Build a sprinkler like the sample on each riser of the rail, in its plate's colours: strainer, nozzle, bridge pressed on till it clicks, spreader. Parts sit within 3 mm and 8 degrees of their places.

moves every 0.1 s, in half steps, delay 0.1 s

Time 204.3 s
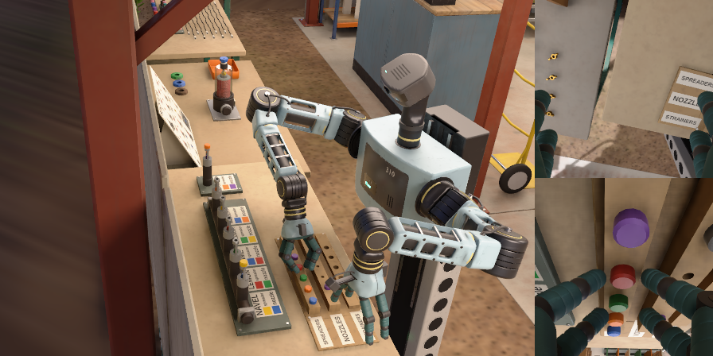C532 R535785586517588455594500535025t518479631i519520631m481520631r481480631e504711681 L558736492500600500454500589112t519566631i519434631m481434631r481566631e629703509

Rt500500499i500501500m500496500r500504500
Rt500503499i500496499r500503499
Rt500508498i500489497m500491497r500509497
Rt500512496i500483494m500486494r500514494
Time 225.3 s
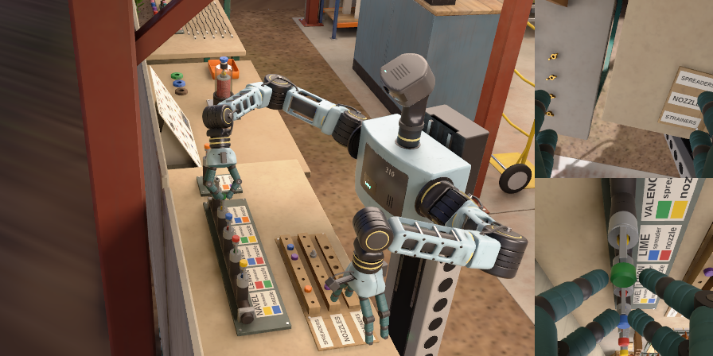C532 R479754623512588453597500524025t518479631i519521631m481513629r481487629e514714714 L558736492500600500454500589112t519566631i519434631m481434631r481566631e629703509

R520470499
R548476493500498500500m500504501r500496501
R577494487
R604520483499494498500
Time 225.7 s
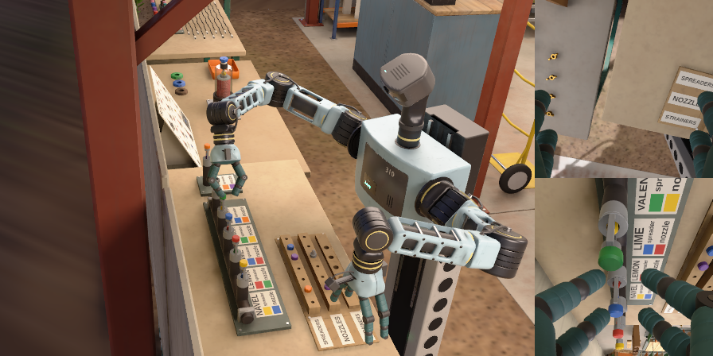C532 R483751623512588453597500525027t518478631i519521631m481520630r481480631e514712714 L558736492500600500454500589112t519566631i519434631m481434631r481566631e629703509

R614534482499494498500
R621544481499492498500
R620550479500492500500
R620554479500492500500
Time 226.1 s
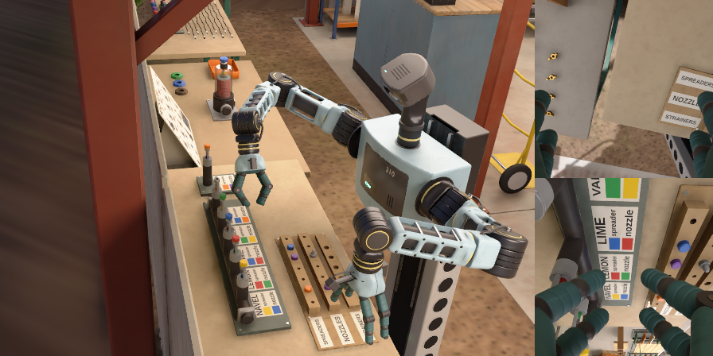C532 R502756619513588453596500528027t518478631i519521631m481521631r481479631e516714718 L558736492500600500454500589112t519566631i519434631m481434631r481566631e629703509

R617560478499492498500e494500488
R608566474499492498500
R595572471499492498500
R569572473
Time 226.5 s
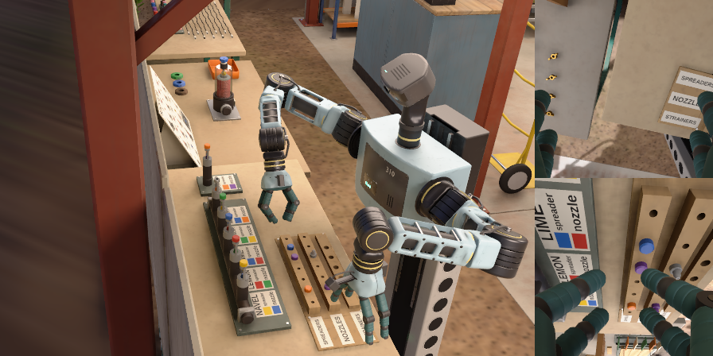C532 R521767614515588454595501532027t518478631i519521631m481521631r481479631e516714717 L558736492500600500454500589112t519566631i519434631m481434631r481566631e629703509

R543564478499496498500
R520544487
hold
hold
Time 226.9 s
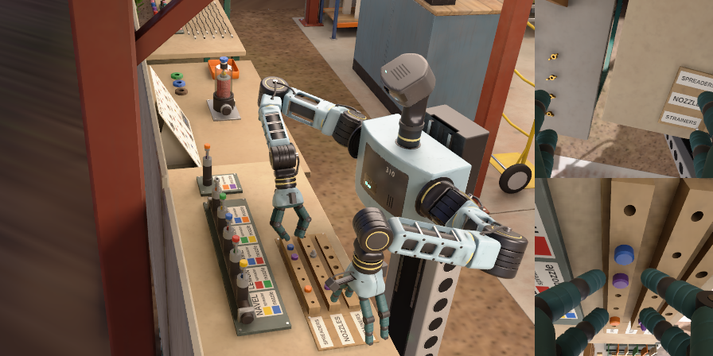C532 R528777611517587454594500534027t518478631i519521631m481521631r481479631e512716711 L558736492500600500454500589112t519566631i519434631m481434631r481566631e629703509

hold
hold
R504516494
R506534486
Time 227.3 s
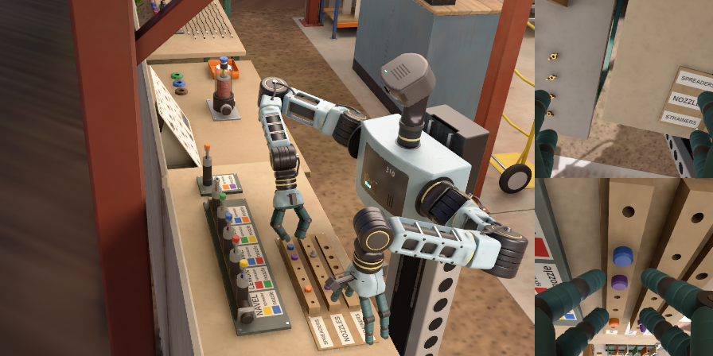C532 R528777611517587454594500534027t518478631i519521631m481521631r481479631e512716711 L558736492500600500454500589112t519566631i519434631m481434631r481566631e629703509

R506544486
R504540491
R504524498
R503512501
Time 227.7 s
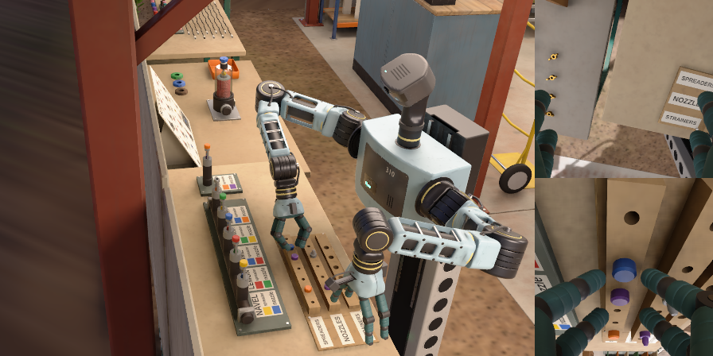C532 R529784608517587454594500534027t518478631i519521631m481521631r481479631e510718707 L558736492500600500454500589112t519566631i519434631m481434631r481566631e629703509

hold
R501500502t500504500i500495500m500496500r500504500
hold
Rt500504500i500495500m500496500r500504500
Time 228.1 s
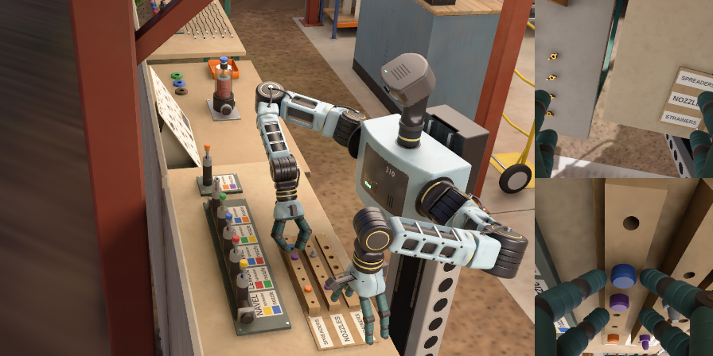C532 R529785608517587454594500534023t518480631i519519631m481519631r481481631e509718707 L558736492500600500454500589112t519566631i519434631m481434631r481566631e629703509

Rt500504500i500500499m500496500r500504500
Rt500504500
Rt500504499i500491497m500494498r500506498
Rt500506498i500486496m500490496r500510496
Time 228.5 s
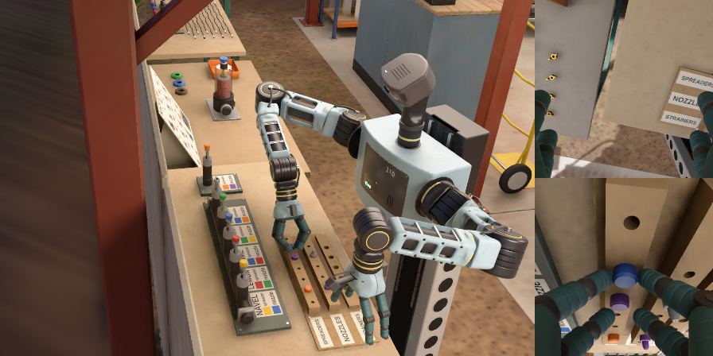C532 R529785608517587454594500534018t518484631i519519631m481515631r481485631e509718707 L558736492500600500454500589112t519566631i519434631m481434631r481566631e629703509

hold
R501496502t500507498m500494498r500507498
R501476502r500503499
R497448504
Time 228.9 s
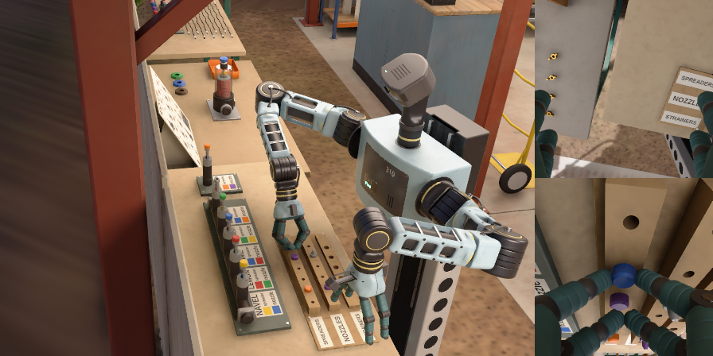C532 R529784608517587454594500534015t518484631i519516631m481507628r481493628e509718707 L558736492500600500454500589112t519566631i519434631m481434631r481566631e629703509

R487418514
R470402525t500507497i500487496m500497499r500503499e524474537
R447402541t500509497i500485495m500495498r500505498e532480549
R426412554t500511496i500482493m500492497r500507497
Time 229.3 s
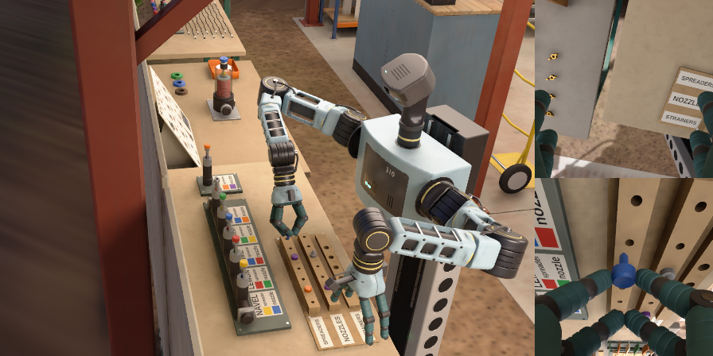C532 R526771610516587454594500534015t518485631i519516631m481507628r481493628e512715711 L558736492500600500454500589112t519566631i519434631m481434631r481566631e629703509

R412426565t500512495i500480492m500491496r500509496
R403434570t500513494i500479490m500489494r500511494
R401442574t500514494i500478490m500489494r500512494
R398444573t500513495r500511495
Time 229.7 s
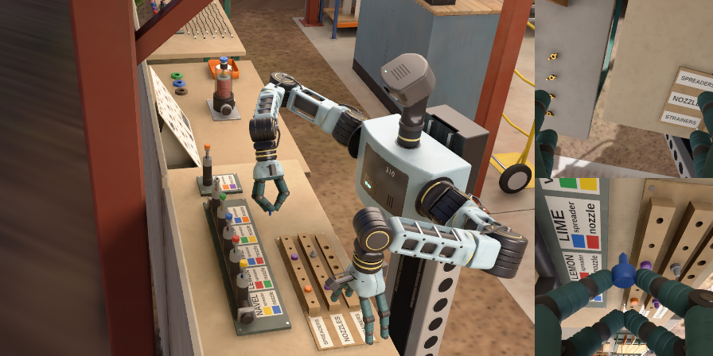C532 R511758621517587454594500534014t518485630i519515631m481506627r481494627e518715720 L558736492500600500454500589112t519566631i519434631m481434631r481566631e629703509

R399448575t500514494i500477489m500488494r500512494
R396450574
R395454576t500513495
R395458576m500489494
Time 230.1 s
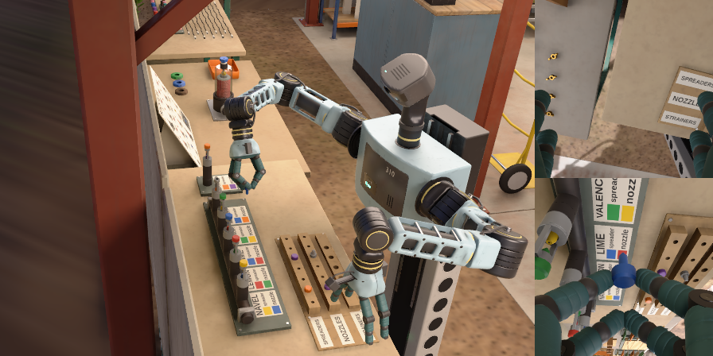C532 R494749633517587454594500534014t518485630i519515631m481506627r481494628e521716724 L558736492500600500454500589112t519566631i519434631m481434631r481566631e629703509

R399466575e492488488
R407478568e491486487
R430498552
R457516534
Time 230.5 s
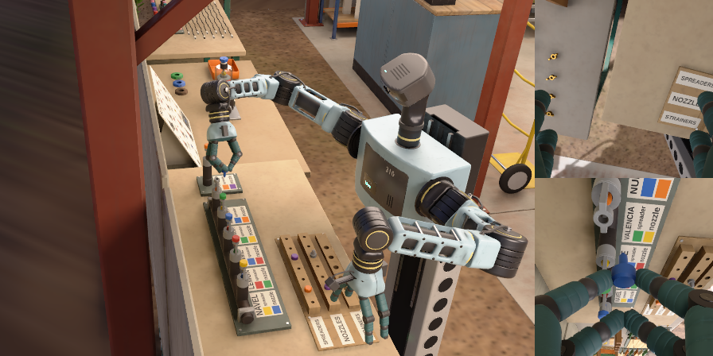C532 R477744645517587454594500535014t518485630i519515631m481506627r481494628e521715724 L558736492500600500454500589112t519566631i519434631m481434631r481566631e629703509

R480520517t500512495r500510494
Rt500510496i500481492m500493496r500507496
Rt500506498i500487495m500499499r500501499
R501500502t500505498i500489496m500501500r500501500
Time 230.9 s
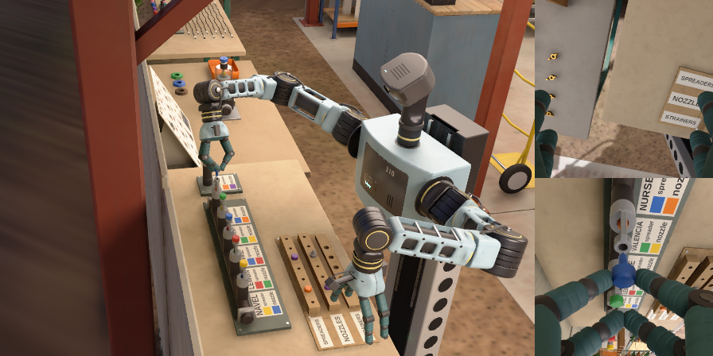C532 R473747648517587454594500534015t518484630i519515631m481507628r481494628e520715723 L558736492500600500454500589112t519566631i519434631m481434631r481566631e629703509

Rt500506498m500499500
hold
R503504501
R503508501
R503512501
R503514501
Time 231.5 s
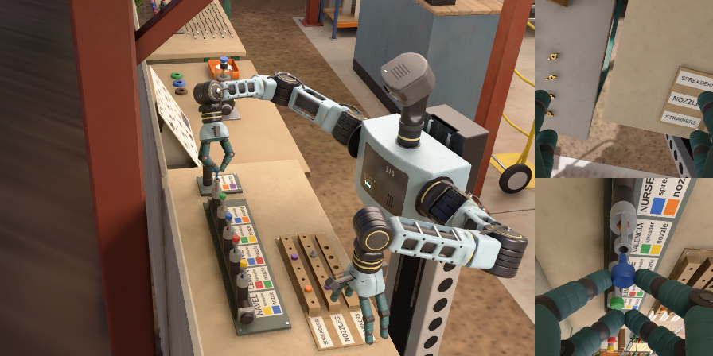C532 R473748649517587454594500534015t518484630i519515631m481507628r481493628e520715723 L558736492500600500454500589112t519566631i519434631m481434631r481566631e629703509

R503518501
R502522499
R500524500
R500522500
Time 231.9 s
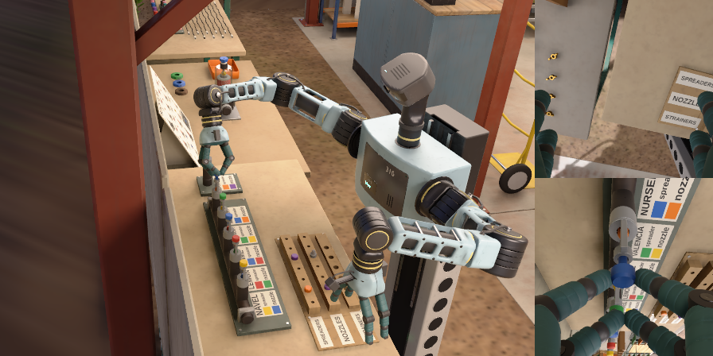C532 R473751648517587454594500534015t518484630i519515631m481507628r481493628e520716724 L558736492500600500454500589112t519566631i519434631m481434631r481566631e629703509

hold
R503506501
hold
hold
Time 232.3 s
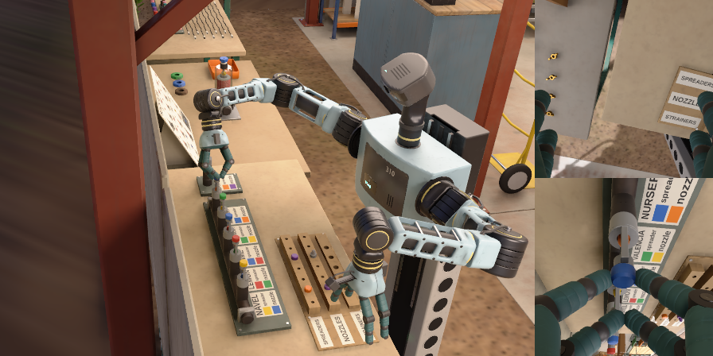C532 R473753648517587454594500534015t518484630i519515631m481507628r481493628e520717724 L558736492500600500454500589112t519566631i519434631m481434631r481566631e629703509

hold
R501500502t500505499i500491497r500501499
R501502502t500502500i500497499m500499500
Rt500499500i500501500m500501500r500499500
Rt500497499i500503500m500503500r500497500
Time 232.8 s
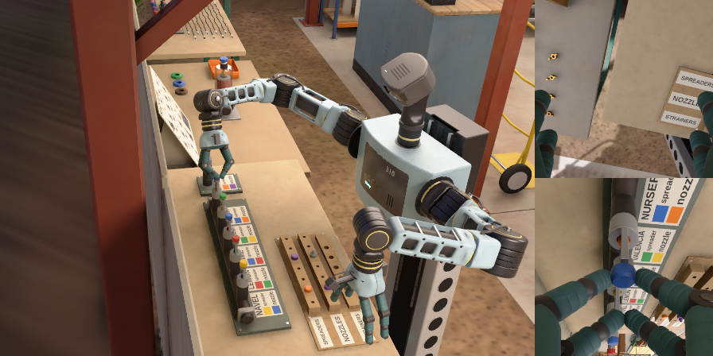C532 R473754648517587454594500534016t518484631i519516631m481507628r481493628e521717724 L558736492500600500454500589112t519566631i519434631m481434631r481566631e629703509

Rt500495500i500505500m500506501r500495501
R503496501t500496500m500505501
R507472501t500499500m500507501r500493501
R515444503t500496501i500505500m500511502r500488502
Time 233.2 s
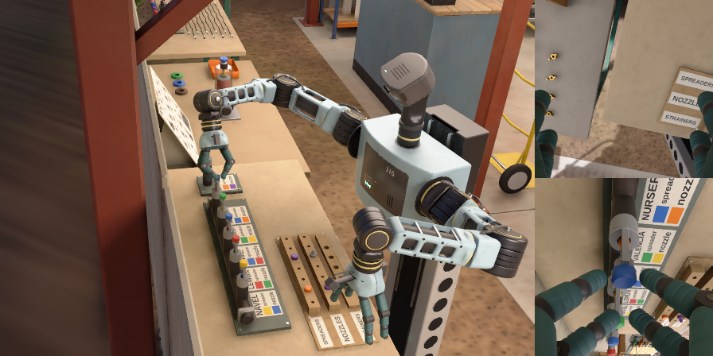C532 R473754648517587454594500534025t518479631i519521631m481512629r481489629e521717724 L558736492500600500454500589112t519566631i519434631m481434631r481566631e629703509

R543424509t500484501i500516500m500522502r500477502
R573420519t500473501i500527500m500532502r500468502
R599428526t500473500i500527500m500531501r500469501
R610438531t500483499i500519499
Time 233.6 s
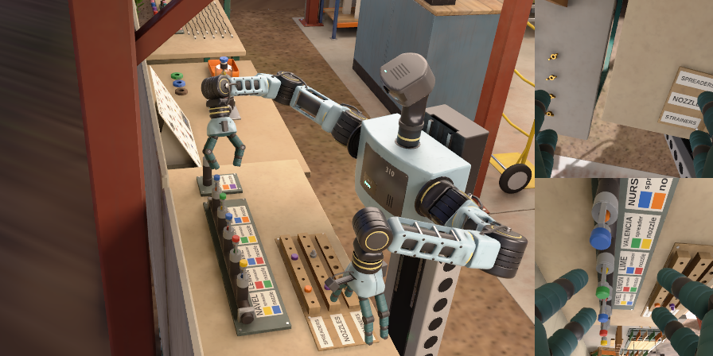C532 R480742650516587454594500534064t518459632i519539632m481537632r481463632e523716726 L558736492500600500454500589112t519566631i519434631m481434631r481566631e629703509

R616448533m500511499
R613460532
R597478527
R575494520
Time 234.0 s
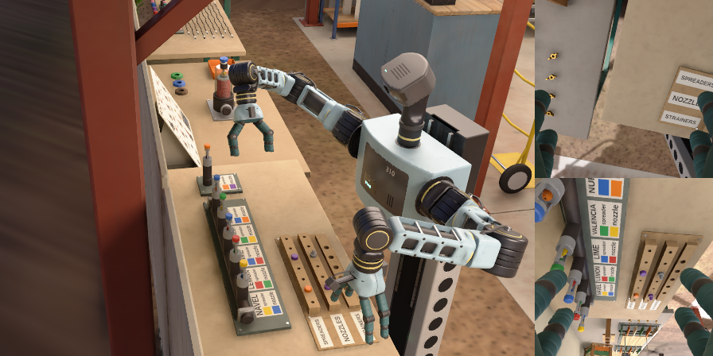C532 R499733655515587454594501534089t518447631i519553631m481553631r481448632e531720734 L558736492500600500454500589112t519566631i519434631m481434631r481566631e629703509

R547504512
R523504506
hold
hold
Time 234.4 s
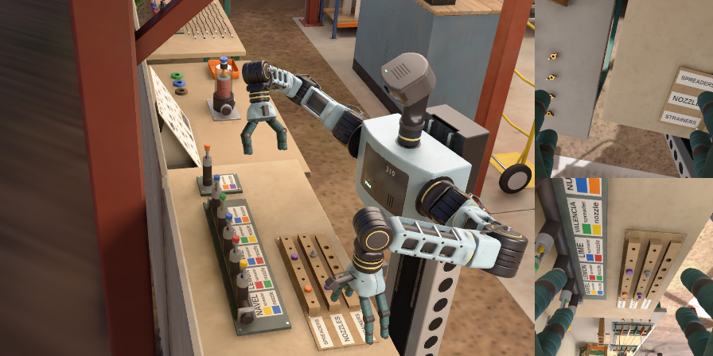C532 R507733657516587454594500534089t518447631i519553631m481553631r481447632e536723737 L558736492500600500454500589112t519566631i519434631m481434631r481566631e629703509

hold
hold
hold
hold
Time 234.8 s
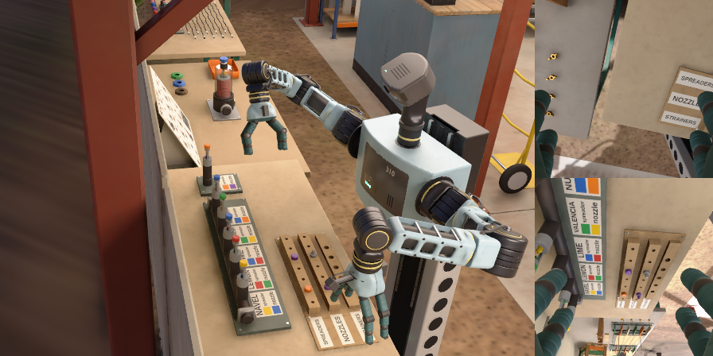C532 R507733657517587454594500534089t518447631i519553631m481553631r481447632e536723737 L558736492500600500454500589112t519566631i519434631m481434631r481566631e629703509

hold
hold
hold
hold
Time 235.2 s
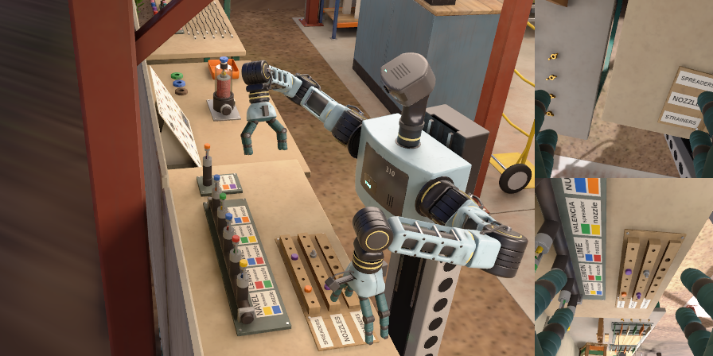C532 R507733657517587454594500534089t518447631i519553631m481553631r481447632e536723737 L558736492500600500454500589112t519566631i519434631m481434631r481566631e629703509

done
